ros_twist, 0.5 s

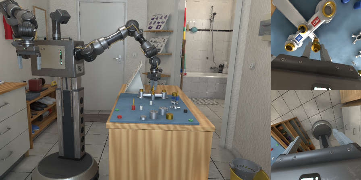R 453 61 1144, 0 0 -100, 0 -100 0, 110. L -63 733 961, 0 0 -100, 69 72 0, 28. Base. Camera 1558 907 1292, -96 -19 -21, -20 98 3

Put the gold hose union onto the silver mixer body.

right_twist: {linear: {x: 0.000, y: 0.000, z: 0.000}, angular: {x: 0.00, y: 0.00, z: 0.00}}
right_gripper: {position: 0.110}
left_twist: {linear: {x: 0.000, y: -0.001, z: -0.027}, angular: {x: 0.00, y: 0.00, z: 0.00}}
left_gripper: {position: 0.000}
cmd_vel: {linear: {x: 0.000, y: 0.000}, angular: {z: 0.000}}
